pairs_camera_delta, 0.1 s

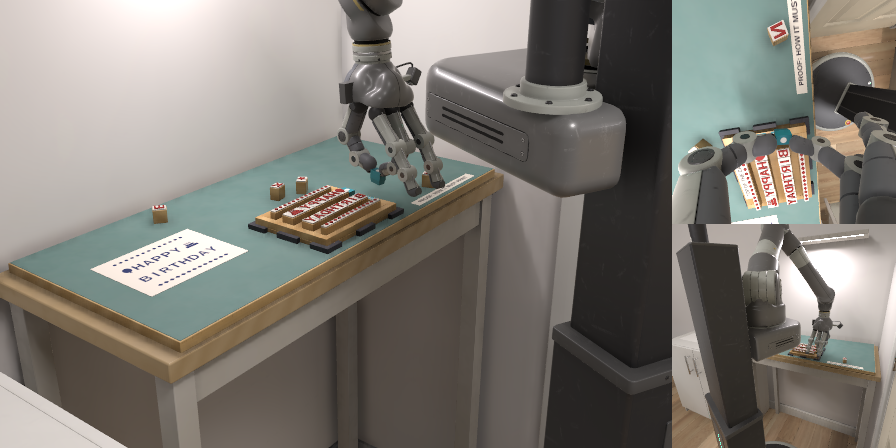R 68 -84 1349, 7 94 34, 65 22 -73, 14, tips 0 -21 158, 30 99 174, 0 17 161, -30 109 169. Base. Camera 1387, -1 -92 -39

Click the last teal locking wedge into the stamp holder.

position x=-16 y=+8 z=-12 rotation rx=-0.6 ry=-9.3 rz=-3.8 grip=-14 thumb thumb_x=+0 thumb_y=+5 thumb_z=-2 index index_x=+0 index_y=-5 index_z=+2 middle middle_x=+0 middle_y=-9 middle_z=-4 ring ring_x=+0 ring_y=-8 ring_z=+4 | base forward=+0 left=+0 turn_left=+0.0
